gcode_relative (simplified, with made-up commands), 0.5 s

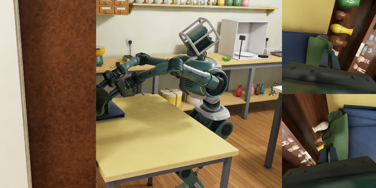R 676 -143 940, 81 35 -47, -48 -7 -88, 7. L 657 43 940, 87 15 -48, 47 7 88, 8. Base. Camera 1104 1756 1554, -34 -89 -32, -94 34 5

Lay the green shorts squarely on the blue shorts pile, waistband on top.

T1 G91 G1 X-26.2 Y0.0 Z-27.2 A-0.2 B1.0 C-0.2 S4.4
T2 G91 G1 X-25.8 Y-0.8 Z-28.0 A0.0 B0.9 C-0.3 S4.6
